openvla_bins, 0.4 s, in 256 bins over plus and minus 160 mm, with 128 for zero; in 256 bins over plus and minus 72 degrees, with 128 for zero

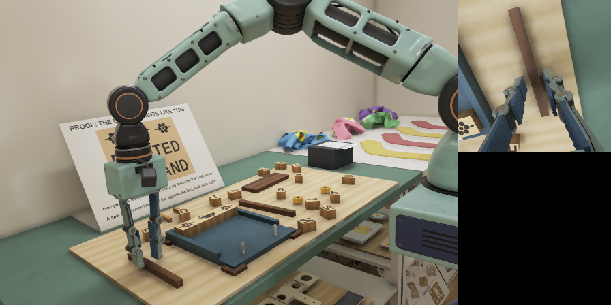R -157 189 727, 7 97 22, -72 21 -66, 28. Base. Camera 379, -8 -97 -22

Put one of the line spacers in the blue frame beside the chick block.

129 135 130 128 128 128 17 128 128 128
